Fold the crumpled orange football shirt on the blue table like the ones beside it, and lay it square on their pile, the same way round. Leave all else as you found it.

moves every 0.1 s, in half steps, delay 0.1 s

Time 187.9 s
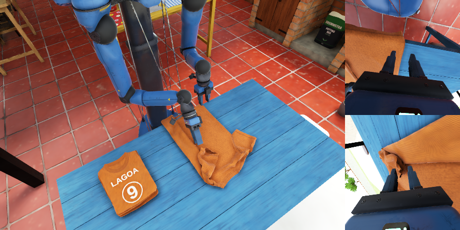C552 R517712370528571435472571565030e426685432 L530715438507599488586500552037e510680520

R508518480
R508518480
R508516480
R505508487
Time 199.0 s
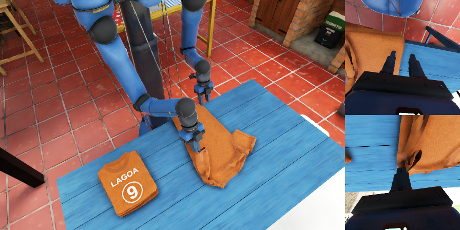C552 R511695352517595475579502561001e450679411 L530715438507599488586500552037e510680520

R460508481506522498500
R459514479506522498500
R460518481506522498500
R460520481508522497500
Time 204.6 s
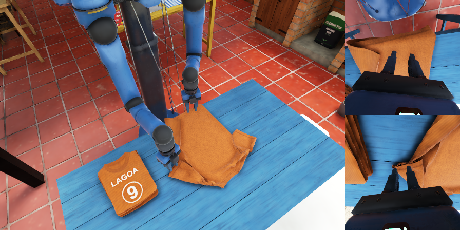C552 R486713342508599489566503575025e439681411 L510715424502599487598500518034e519684507

R515500519498468504500 L471500479501510502500
R515500519498466504500 L471500479500512500500
R514500517498466504503 L472500480500512500500
R514500517498466504500 L475500481500510500500
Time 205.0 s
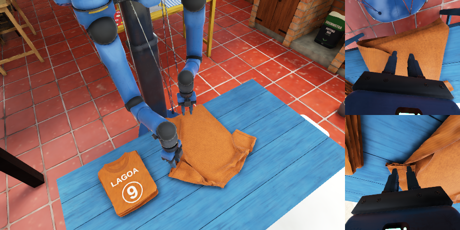C552 R489713347508599489542507591025e439682413 L503715419501599488600500508031e519685499

R513500515498466504504 L476500483500510500500
R510500515498468504500 L477500484498512501500
R510500515498468504505 L480502485499512503500
R511502512498466504500 L481502486501510502500
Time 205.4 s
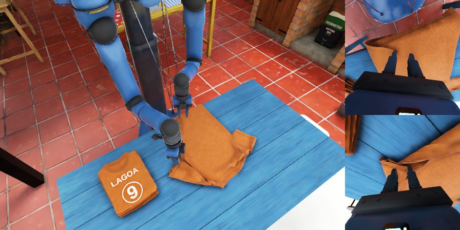C552 R491713350508599489520509597029e440682414 L498715416500599487600500501031e518685495

R508502509499466506500 L484500487500510500500
R505502507499468506500 L489500491500512500500
R503500505498470504500 L490502492501512502500
R502504503502480503500 L491504494504506499500
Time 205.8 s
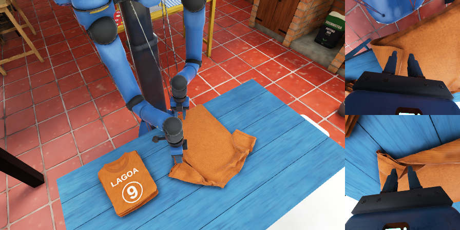C552 R493713352507599490494510599030e440682415 L495716413499599488600501493031e517685492

R501508502508494504500 L495504496508502497500
R500514500509500506500 L496508498511500498500
R500520500509500506500 L498512497511500498500
R501522502509500506500 L499514498511500498500
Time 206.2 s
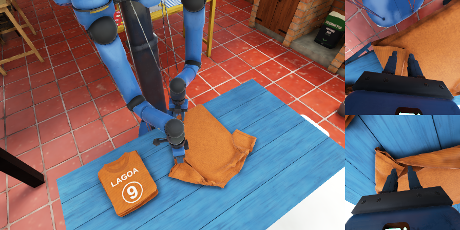C552 R494715352504600494485506599030e442681413 L493717412499600493599500490031e516685488

R501520502508502504500 L499512498509500499500
R500512500505500504500
R498504501501500502500 L499502503503500501500
hold
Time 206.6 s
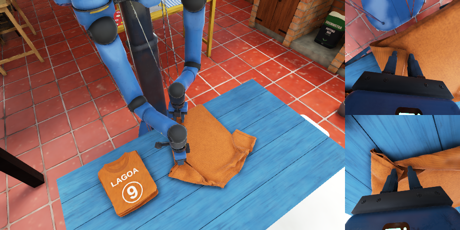C552 R494720352500600500485500599030e443681411 L493720411500600499599500490031e515685485

hold
R500500500
hold
R504504499 L502504499
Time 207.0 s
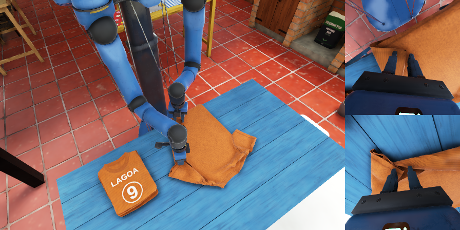C552 R494720352500600500486500599030e443681411 L493720412500600500599500490031e515685485

R507510500500500500497 L506510498
R507510500 L506512498
R507508500 L504510499500498500497
R506508501 L504508499
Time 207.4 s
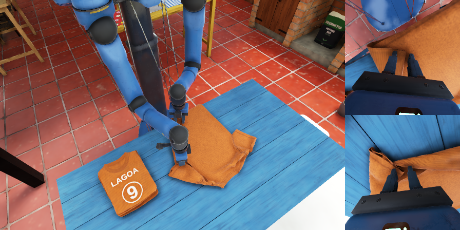C552 R495721352500600500486500599027e444681411 L494722411500600500599500490031e515685485

R506506501 L504506499
L503504501
R502502499
hold
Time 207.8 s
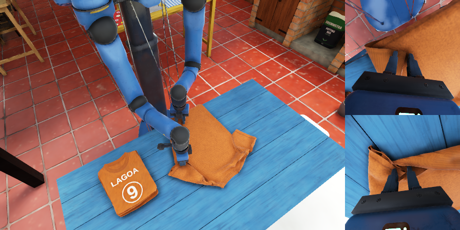C552 R496723352500600500486500599027e444680411 L495723411500600500600500490028e515685486

R500500500 L500500500
R500498500500500500493 L500500500499500498495
hold
L497500499500500500500
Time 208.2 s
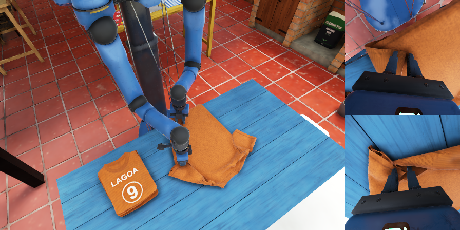C552 R496723352500600500486500599020e444680411 L495723411501600500600499490028e516685486

hold
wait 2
R500500500
hold
R500500500500500500495 L500500500500500500494
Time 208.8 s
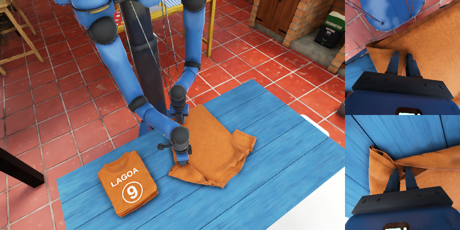C552 R496723352500600500486500599020e444680411 L495723411500600500600500490023e515685486

R501500497 L498500501
R502500496500500500490 L496500501500500500493
R501500494 L496500501
R499500496500500500497 L496500501500500500497
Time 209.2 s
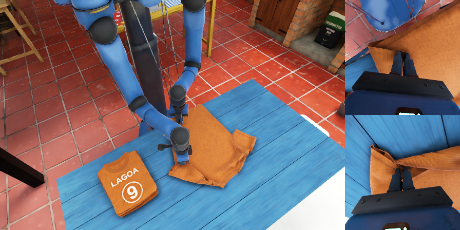C552 R496723352500600500486500599009e444680410 L494723411500600500600500490010e515685486

R499500496 L494500502
R502500496500500500504 L494500502
R501500497
hold
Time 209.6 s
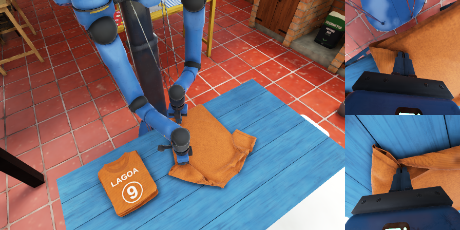C552 R496723351500600500486500599004e445680410 L493723412500600500600500490005e515685485

R500500500500500500495 L500500500500500500495
hold
L497500499
R499500498
